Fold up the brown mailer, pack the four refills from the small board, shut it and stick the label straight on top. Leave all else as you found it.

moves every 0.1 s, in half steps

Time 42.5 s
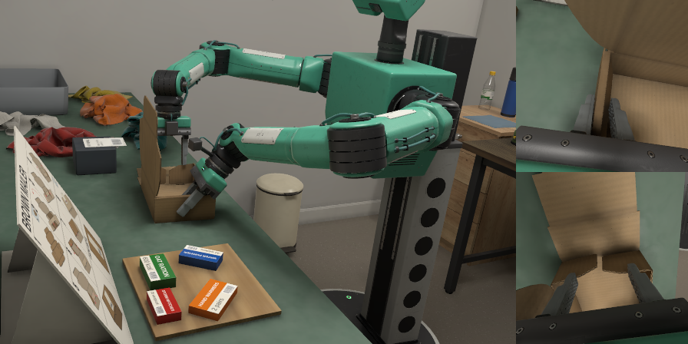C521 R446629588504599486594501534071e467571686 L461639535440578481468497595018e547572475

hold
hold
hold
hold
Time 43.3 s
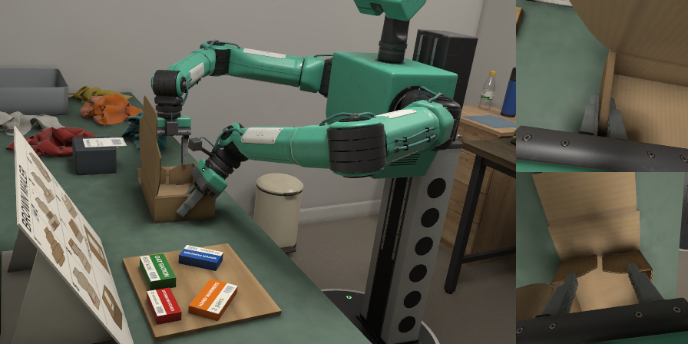C521 R446629588504599486594501534071e467571686 L461640534441578479467500594009e546572475

L493534504
L493532504
L491532505
L491536505
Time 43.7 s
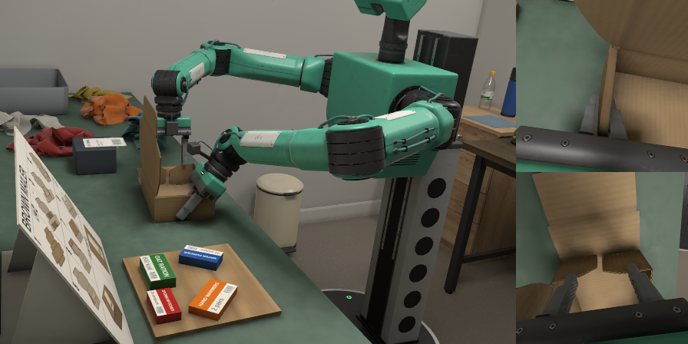C521 R446629588504599486594501534071e467571685 L461642534441578479467500594009e545573475

L488536503
hold
L488534503
hold
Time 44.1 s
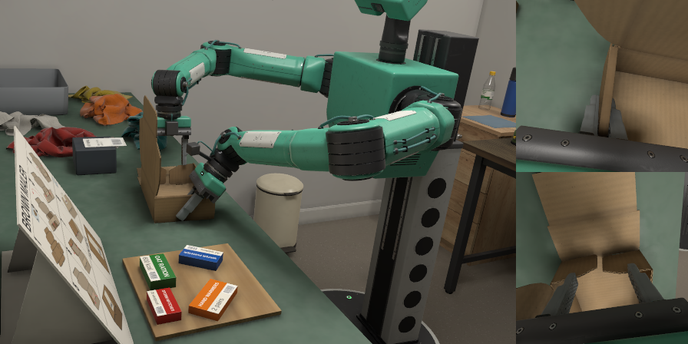C521 R446629588504599486594501534071e467572685 L461643534442579479467500594009e545573475

hold
R501518502 L488534503499500504490
R501498502
R499476504500498500495 L488530503
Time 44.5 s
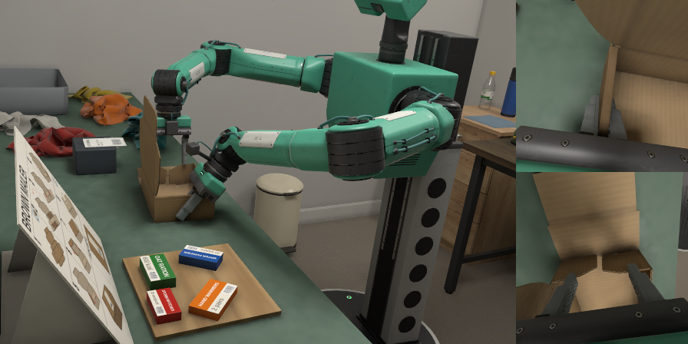C521 R446629588504599487594500534072e467571685 L460643535442579480467500595009e545573475

R494458510497490505500 L493518504
R492454517494482510480 L501506504e497500503
R488470532489464520500 L502504501
R486486546483446530480 L502502499
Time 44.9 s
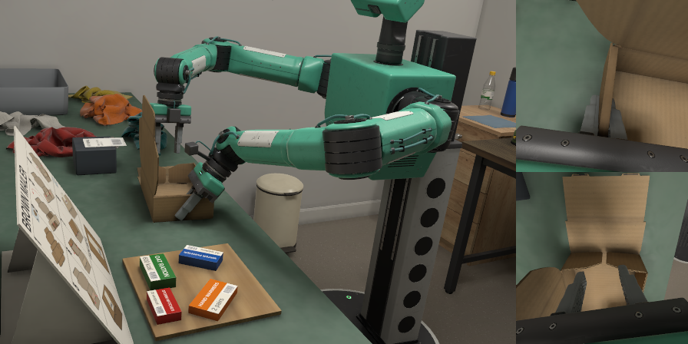C521 R443622593497598481585513552036e469569692 L460643535442579480468500595009e545572476

R487492549480436533500e522508585 L506502492
R489496543480436533473 L508504483
R489500536480436533500 L508504477
R489502534480436533500 L508504475
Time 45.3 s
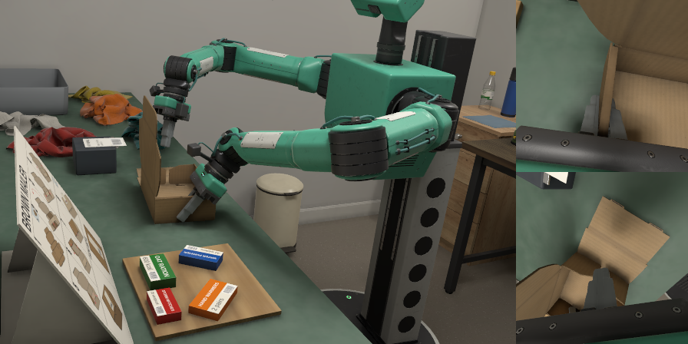C521 R441621602487592462546539580000e474572710 L462642532442579480467500594009e548573474

R489508534480436533500 L508504475
R489510534478436533500 L506504477499502504500
R489514534478436533500 L506504477505502505500
R491518534480436533500e533536551 L508502475512500507500
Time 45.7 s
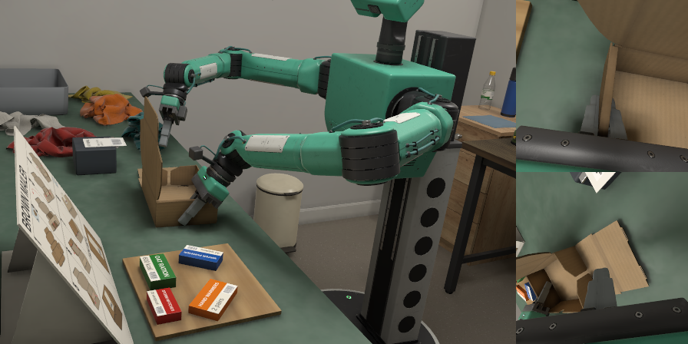C521 R438623610489581443494557582000e481580725 L463642528441579483467496594009e552573471

R490522532481436535500e531532543 L508500475515500510500
R492528529480440533500 L508500477515500510500
R497554519486460523500 L506502486510500507500
R502576506495480512500 L501502496
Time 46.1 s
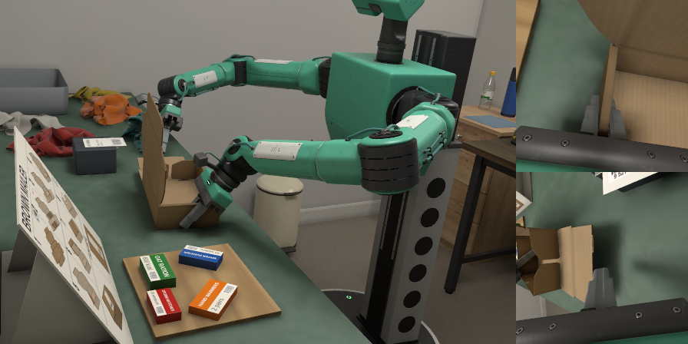C521 R436633615496572431456561566000e487588732 L464642524438578489467486593009e560575466

R506570490499492504500 L496502509
R509548479 L493502521
R510522476 L491502527496500501500
R510506476 L489504528492500500500e461498523
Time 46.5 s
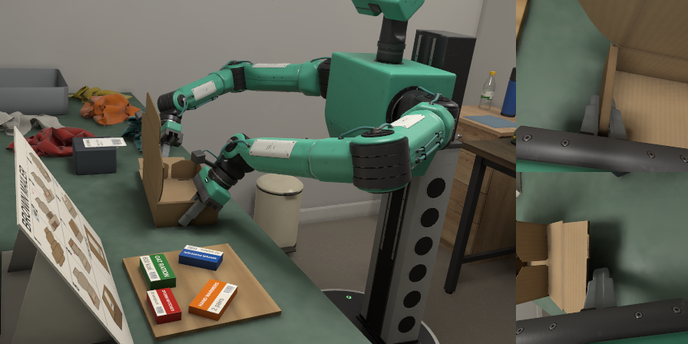C521 R437641611497572431454561565000e486593730 L463642528439579488467489594009e557575468

R510496476 L490504530488500501500e458494526
R511492472 L488504537488500503500
R511492472 L486506539492502502500
R511490474 L490506530493500504500
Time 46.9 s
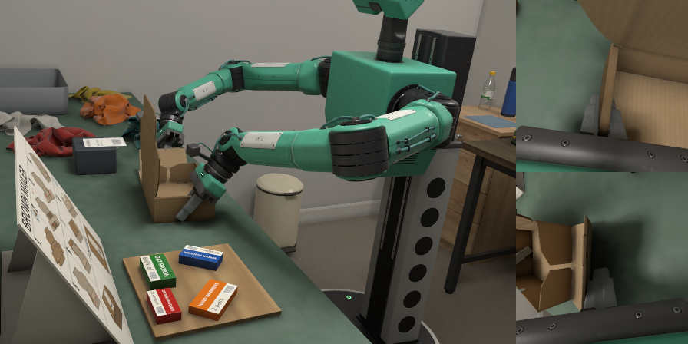C521 R439640607497572431454561565000e484592727 L461642534442579481468499595009e548573474

R508476475505502503500 L496506516
R506466471512506505500 L498506507497500505500
R505458465522510511500
R502450462532512518500
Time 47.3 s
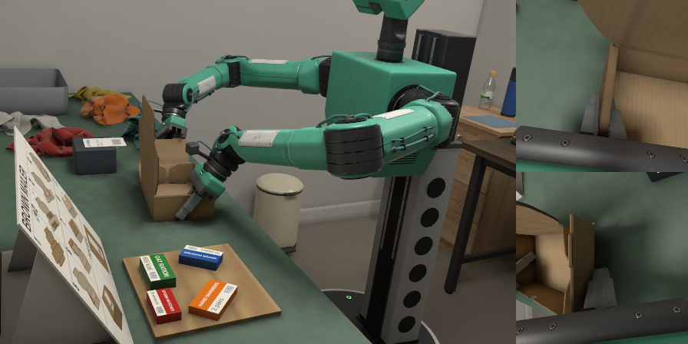C521 R440633601490579439455550573000e480587722 L461642535442579480467500594009e546573475

R497442461539516527500
R493436467541522534530
R495438481536526548500e471424427
R498444494528526556540e481438441 Le493504504
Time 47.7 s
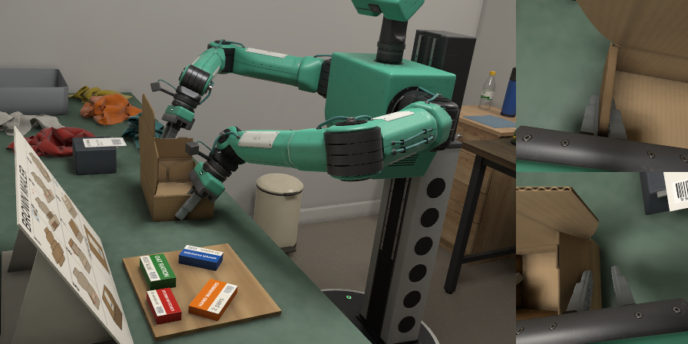C521 R439622595458584466459515590038e473573707 L460642535442579481468499595009e546573475

R502460493520524548523
R507478481512518536500
R511508472508510521500
R512524468
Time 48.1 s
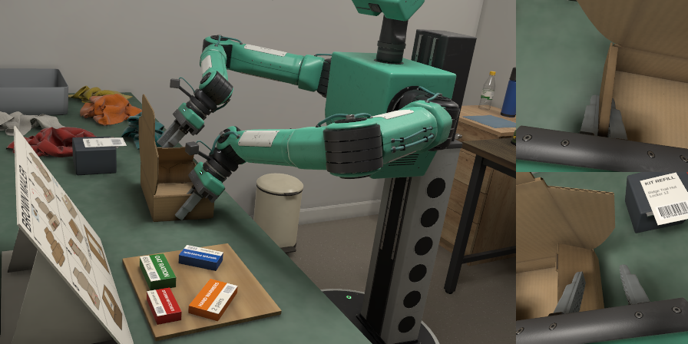C521 R440619591437575478467500594049e470568696 L460642535442579481468500595009e545572475

R511540472499500498500
R509550481501500496500
R507556490501500496500
R506554498503500495500
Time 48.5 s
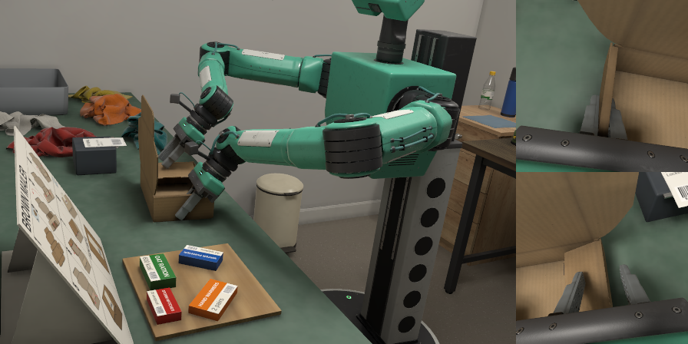C521 R442629587439576479467500595050e468573691 L460643535443580481468500595009e545572476

R504550505502498493500
R500544508
R499540511501500498500
R498534509501502498490
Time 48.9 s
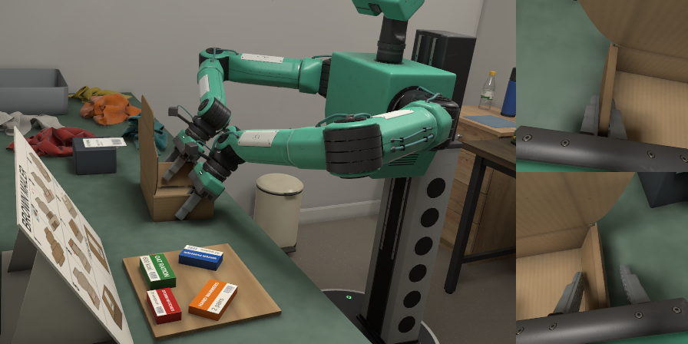C521 R442638588441578479467501594049e468577691 L460643535442579481468500595009e545572476

R500522506
R499512504502500499500
hold
R498504507504500501460
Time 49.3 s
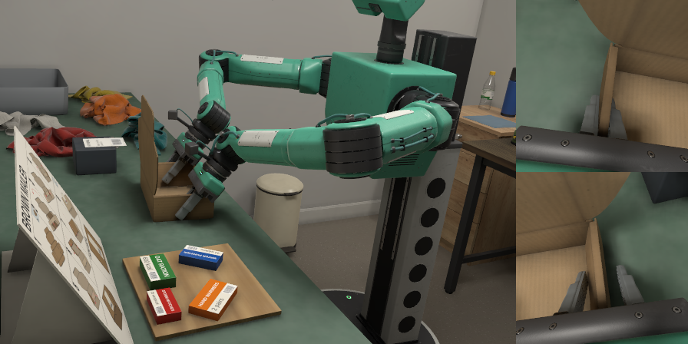C521 R442639587441578477466502594033e468579691 L460643536442579481468499595009e545572476

R498502507504502499460
hold
hold
R499506502502500501500
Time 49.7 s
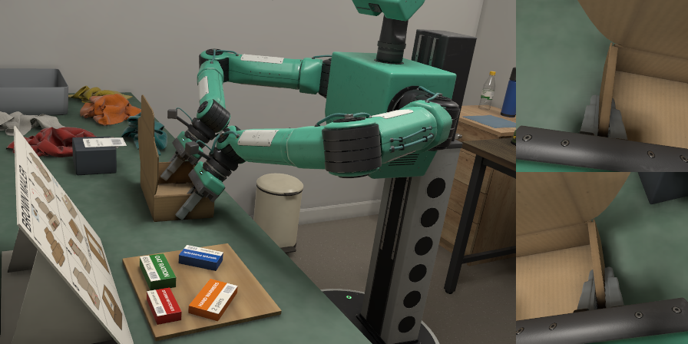C521 R442639588441578479467501595009e468578691 L460643536443579480467500594009e545572476

hold
hold
R500510500500500500506
R502516499
R499522498
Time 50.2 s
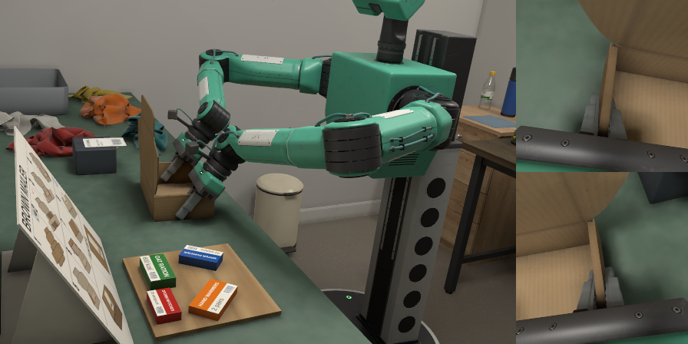C521 R442639588441578479468500595009e468579690 L460643536443579480467500594009e545572476

R499526498
R497528497
R495530497
R495534497
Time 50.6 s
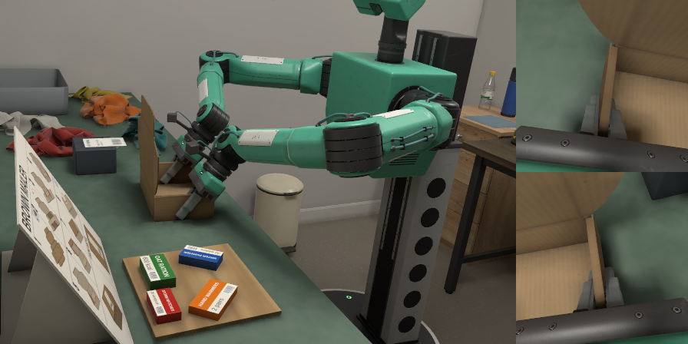C521 R442641588442579480468500595010e468580690 L461643536442579480467500594009e545572476

R493538498
hold
R491536496
hold
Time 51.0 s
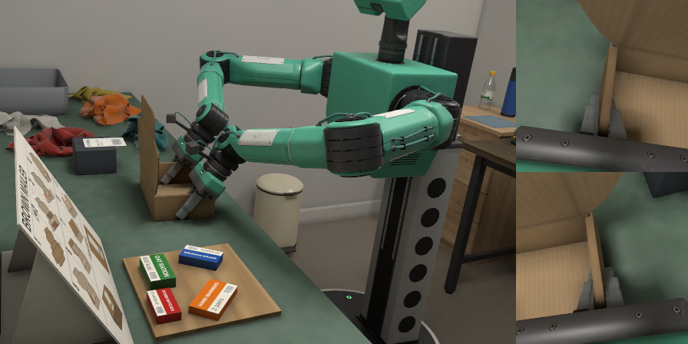C521 R442642588443580480468500595010e468580689 L461643536443579480467500594009e545572476

hold
R496516499499500504521 L499502496497500505521
R500502500 L499498496
R500498500498498507500
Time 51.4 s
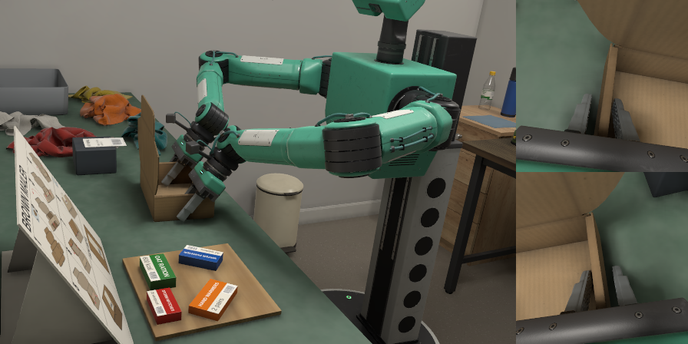C521 R442642588443580480467500594030e468580690 L461642535442579480467500594030e545572476

R502492499 L501490498
R509460504 L510456499
R516422506 L519416501
R522398511499502502500 L527398494501502496500e527446486
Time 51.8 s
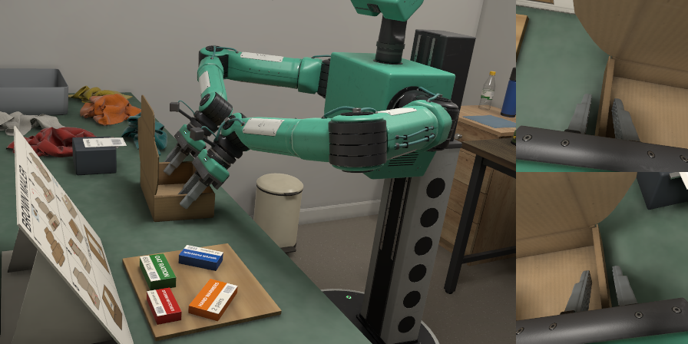C521 R444631589441578479467500594030e468576691 L463631535441578479467500594030e547568474

R520400519499504496500 L529408477504504484500e538442481
R505410534501516481500 L525442435511506464500e551460473
R495416547502528464503 L523474396516508446500e550484471
R490420553504534455500 L524492379519508436500e539496477
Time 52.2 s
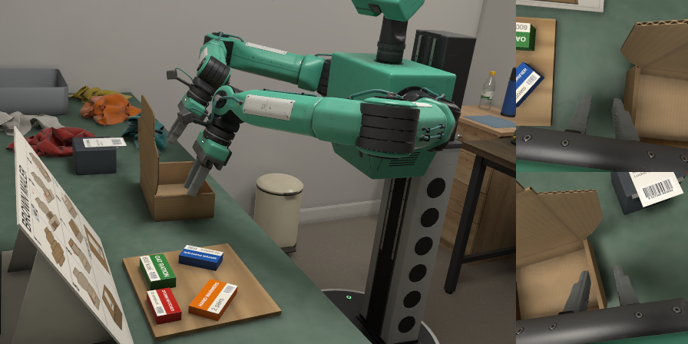C521 R445612597454588487481504598033e470565696 L468621519467594489472501596030e557560469

R490420559503536453500 L528494378520506438500e518502489
R490420561503536453500 L538494383517494450500e518508489
R489420563503536453500 L548496385512476463500e529508484
R490420561503536453500 L560498388507456481500e553508473
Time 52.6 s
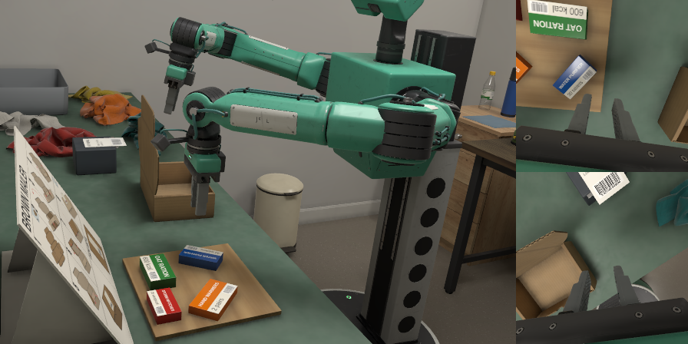C521 R442595610484599498508503600033e472558700 L477620494499600500462500593030e564561465

R491426557502534456503 L566498388502442493500e570508468
R496452537503522472500 L559498386499436498500e569508472
L544498384498436501531e557508480
R501498502 L528500378498440501500e538506487
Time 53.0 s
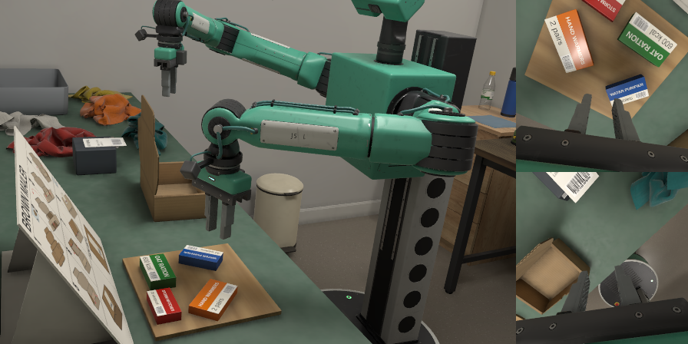C521 R441587616501600500521500598036e473555700 L488620469500600501425499566040e579562459

R501500502500500500500 L516508379499444498540
L507534398499444498534
L502554427498448501500
L502542462498468501500
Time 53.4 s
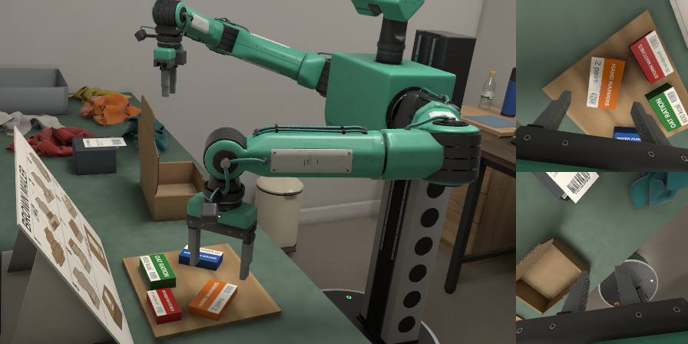C521 R441587615501600500521500598036e473555700 L490628449500600501405500533084e582565458

L501514489498488501500
hold
hold
hold
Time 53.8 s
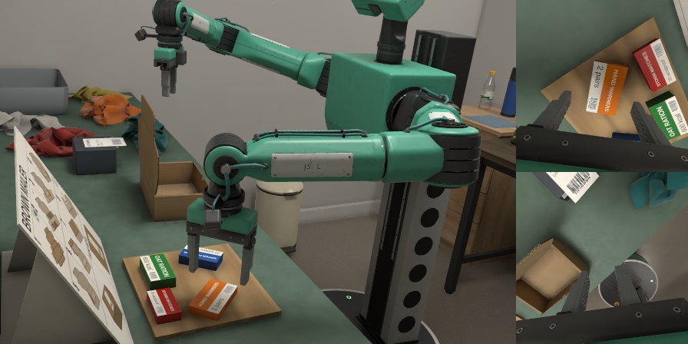C521 R441587616501600500521500598036e473555700 L490629449500600500405500530084e582566458

hold
L501498504
R502498506
hold
hold
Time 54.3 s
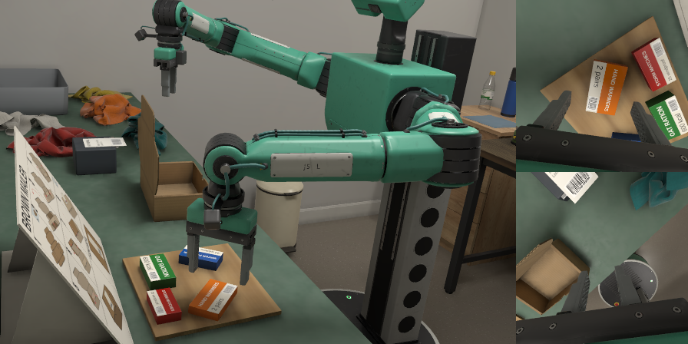C521 R441587616501600500521500598036e473555700 L490629449500600500405500531084e582566458

hold
L497528503500502500494
L493556506
L495564505
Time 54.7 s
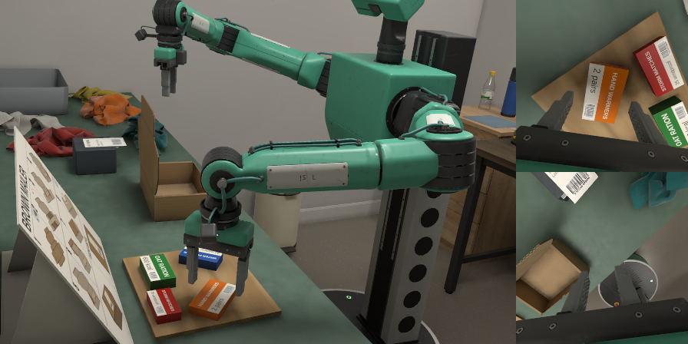C521 R441587616501600500521500598036e473555700 L489637450501600501405500531078e580569458

L499548502e488510503
L501526502e490506503
Le492504502
hold
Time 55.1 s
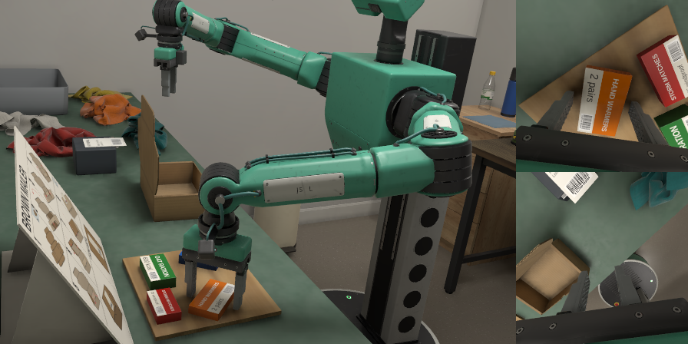C521 R441587616501600500521500598036e473555700 L488642450500600500405500531078e579570458

L502496501500500500469
hold
hold
R502498501
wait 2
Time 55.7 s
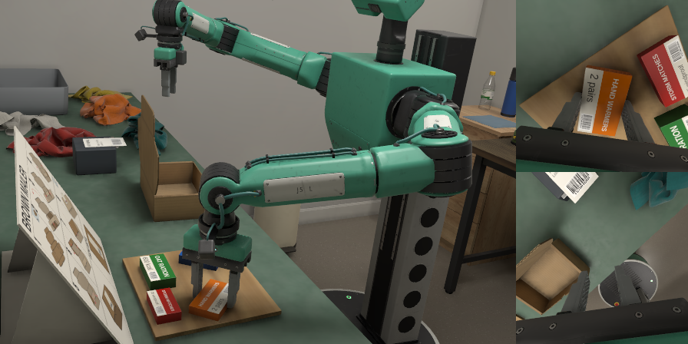C521 R441587616501600500521500598036e473555700 L488642450500600501405500532055e579570458

L501498502498500501490
hold
hold
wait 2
L502448506500506500500
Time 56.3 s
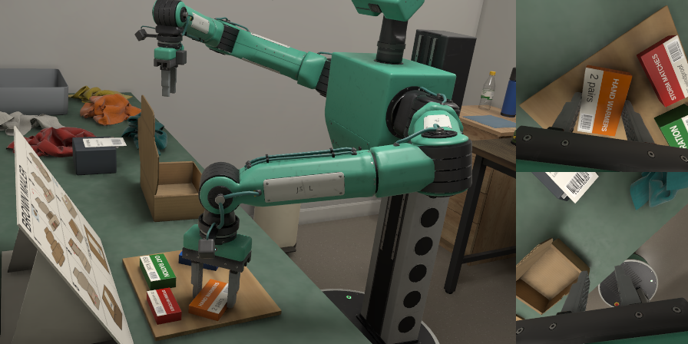C521 R441587616501600500521500598036e473555700 L488642450500600500405500532055e579570458

L500402515500512500500
L494390543501516502500e493460506
L488414576500518500500
L482448605499518498500
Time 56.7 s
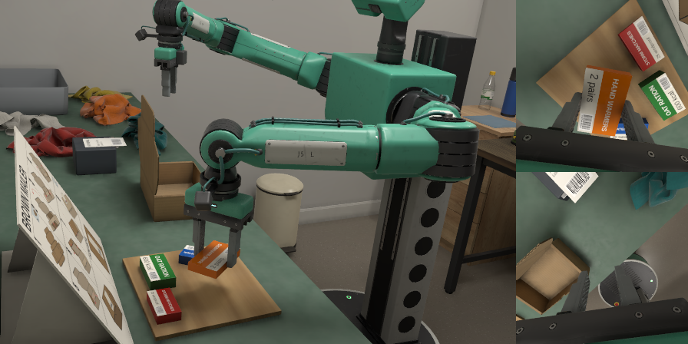C521 R441587616501600500521500598036e473555700 L487623458500600500409500542055e580563459

L480478620499516498500
L477494625500518500500e455490517
L475496625502522501500e450488520
L474496628502526501500e439486528
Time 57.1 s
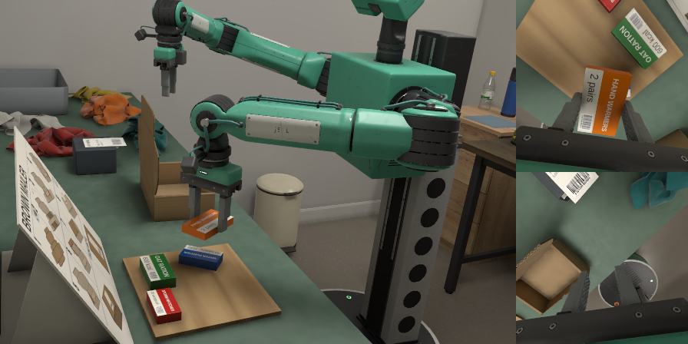C521 R441587616501600500521500598036e473555700 L481620484500600500416500554055e571561462

L474496628500530500500e434488533
L471496625500532500500e431494536
L468494623502532499500e426494541
L468496623502530499500e422494549
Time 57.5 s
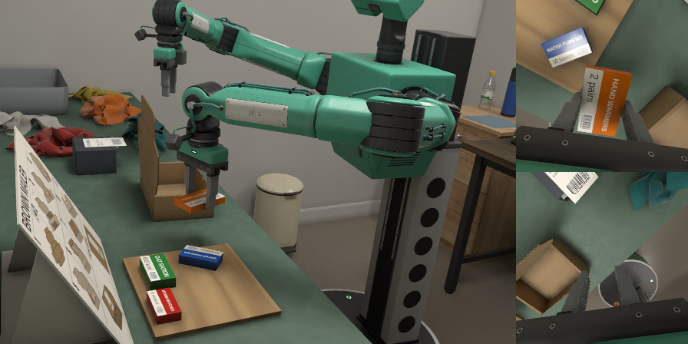C521 R441587616501600500521500598036e473555700 L475620510501600500430500572055e557558469

L466496624501530502500e420496556
L464496622501530502500e420498562
L461496621500530500500e418498571
L459498620500528500500e420502577
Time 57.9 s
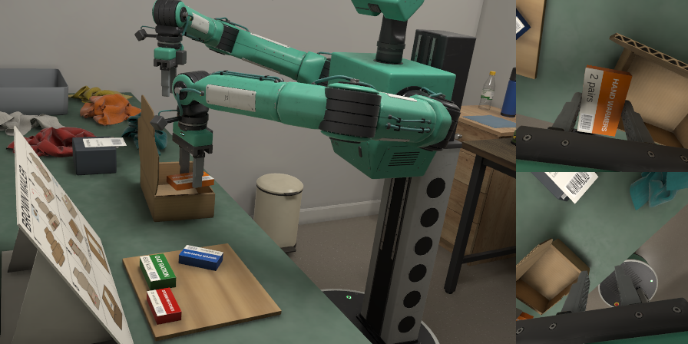C521 R441587616501600500521500598036e473555700 L466619536501600500448500585055e541557482

L456498618501526502500e423502582
L456498618501524502500e429504587
L460502617501522502500e432508592
L465520605500514500500e441516587
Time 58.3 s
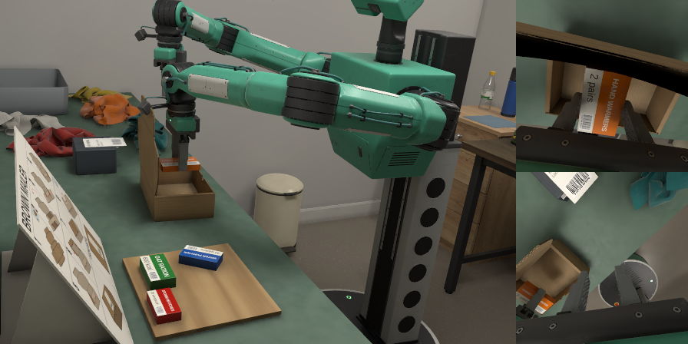C521 R441587616501600500521500598036e473555700 L456620561500600500464500593055e525557500

L472542585
L484572548
L496592516
L503588497e492550502
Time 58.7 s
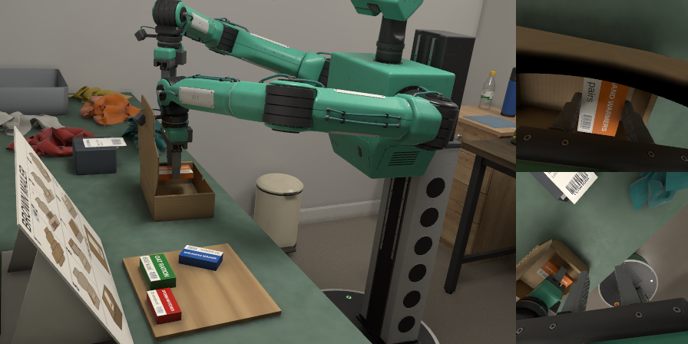C521 R441587616501600500521500598036e473555700 L452634573501600499466501594055e518565511

L503570495e496538501
L504538499e497522503
L504514499501500502510
L502498499
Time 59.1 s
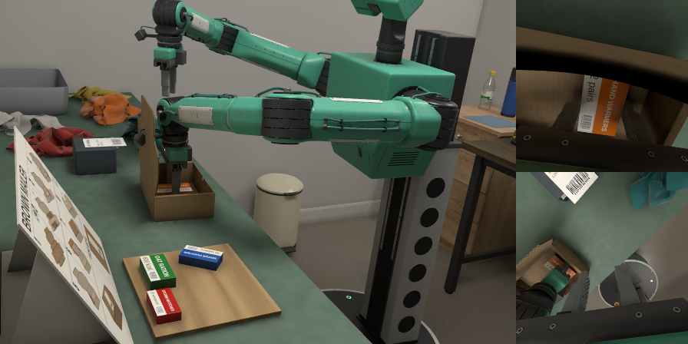C521 R441587616501600500521500598036e473555700 L452644573500600500466500594060e517570510

hold
hold
hold
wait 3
L505498496
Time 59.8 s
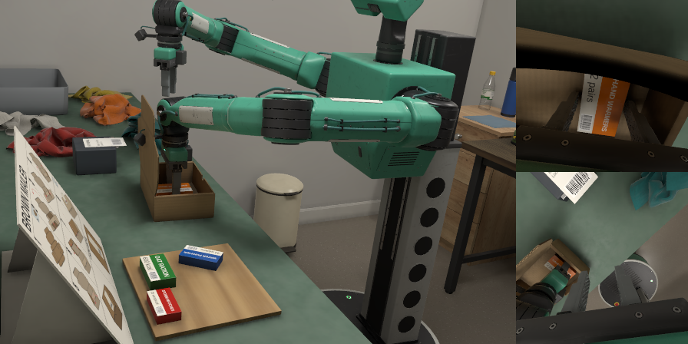C521 R441587616501600500521500598036e473555700 L452644573500600500466500594065e517570510

L505498495
hold
hold
hold
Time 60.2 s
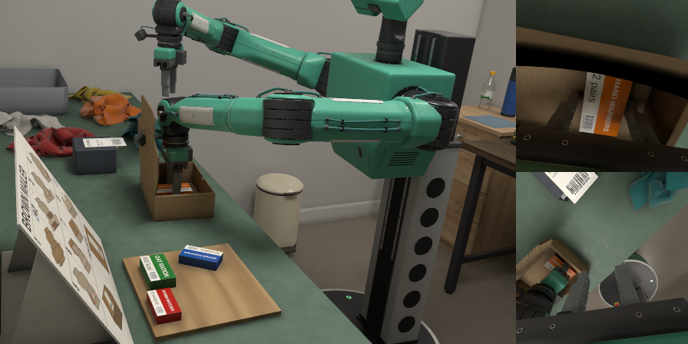C521 R441587616501600500521500598036e473555700 L452644572500600500466500594065e518570510

L502452499
L503408497
L506390490e510448493
L512402476e517450485
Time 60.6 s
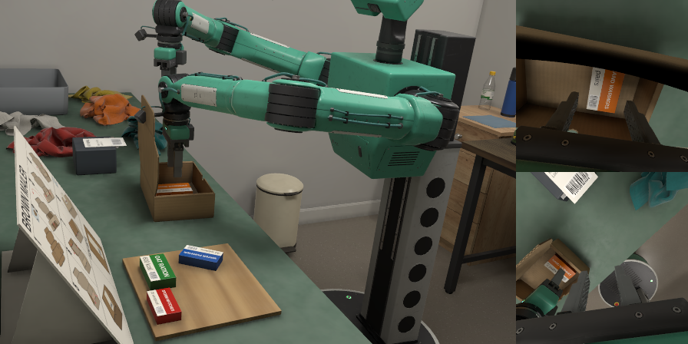C521 R441587616501600500521500598036e473555700 L453626571500600500466500594065e519563508

L523434435500506500500e533466453
L537468396499512498500e551488421
L544488375502526499500e563500407
L545492373502538499500
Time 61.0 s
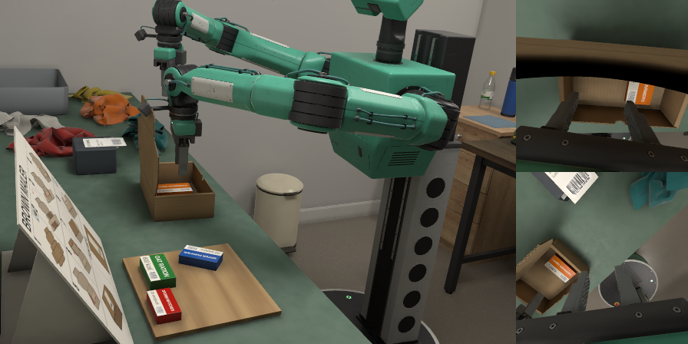C521 R441587616501600500521500598036e473555700 L460619549500600501480499598065e530558494

L539494373500548500500
L529496373498554501500e562516433
L518498372498558501500e557514444
L509498371499562498500e552514454
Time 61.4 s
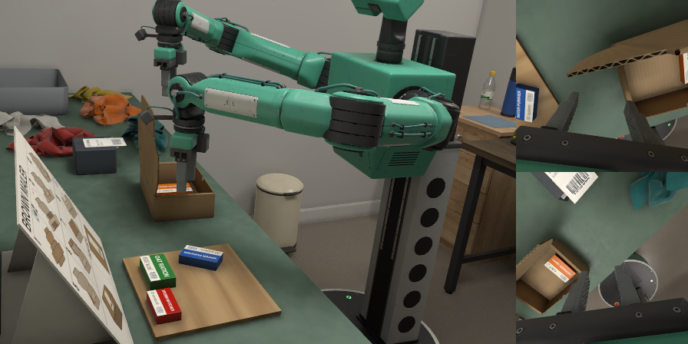C521 R441587616501600500521500598036e473555700 L466619522500600500520500598065e545560478

L500498369499564498500e542514465
L494498369500566500500e532512474
L490500370498566501500e526516480
L486500371499564502509e515514487
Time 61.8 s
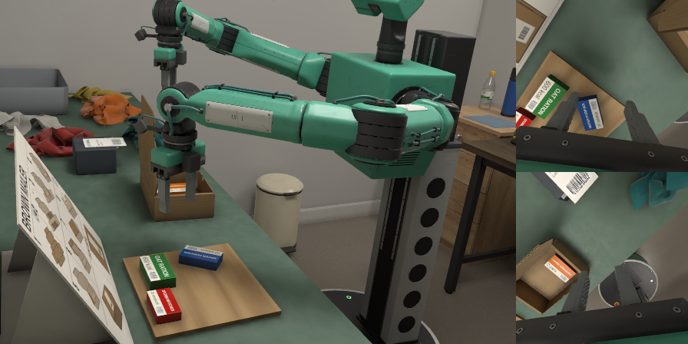C521 R441587616501600500521500598036e473555700 L464619494500600501563499578065e553563471

L485500373499556502500e507510494
L486504375498550501504
L488530397498548501500
L491552426498546501500
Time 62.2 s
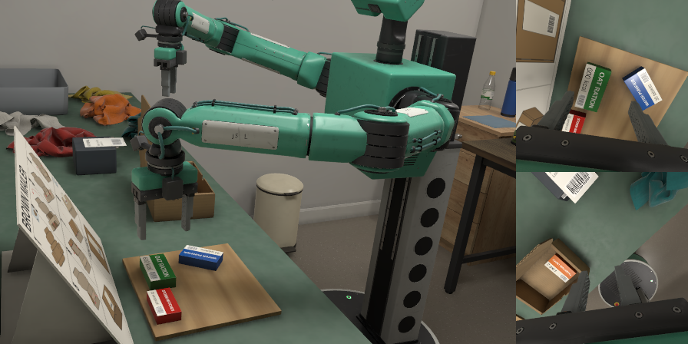C521 R441587616501600500521500598036e473555700 L462624470501600501587499549078e554566470

L495542462498528501500
L499514490499510502500
hold
hold
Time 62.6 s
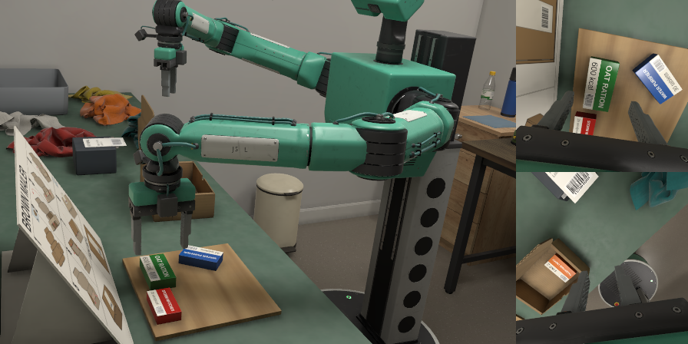C521 R441587616501600500521500598036e473555700 L461627467500600500591500541078e554569469

L501496502500500500500
L499498502
L497516503500500500494
L495546505
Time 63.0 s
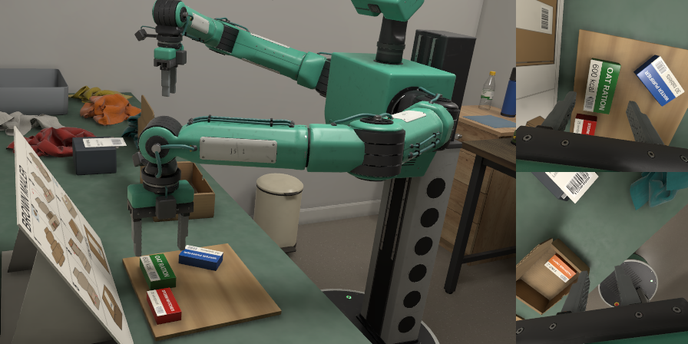C521 R441587616501600500521500598036e473555700 L461630467500600500591500541072e554570470

L495566505500502500500e482528509
L499564502
L502544501
L502518501
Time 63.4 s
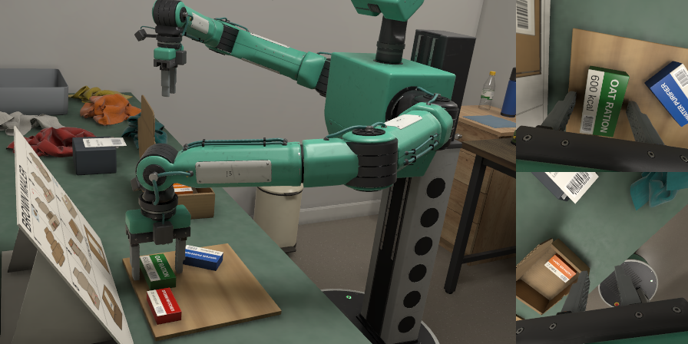C521 R441587616501600500521500598036e473555700 L460642467500600501591499540072e552575471

hold
hold
L502498501500500500469
hold
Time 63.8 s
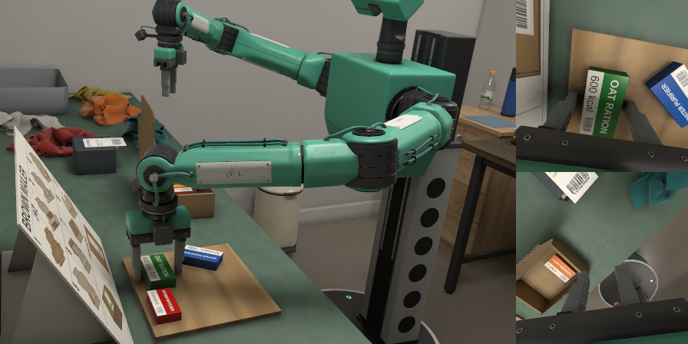C521 R441587616501600500521500598036e473555700 L460642467500600501591500540057e552575471

hold
hold
hold
L502498501500500500492
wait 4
L501498504
hold
L501498504
hold
hold
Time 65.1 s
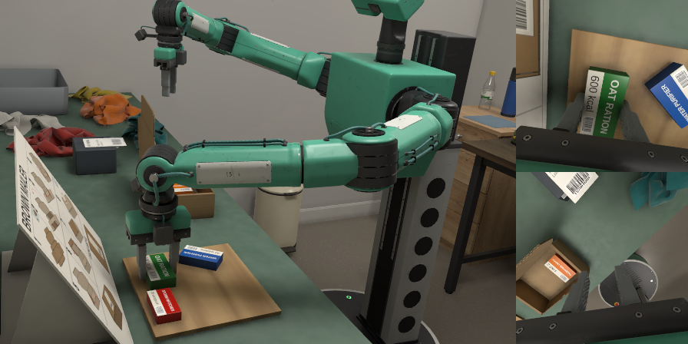C521 R441587616501600500521500598036e473555700 L460642467500600501591500541047e552576471

L503446503500484500500
L503398510500468500500
L508386535498458501500e503446503
L516414570499454498500
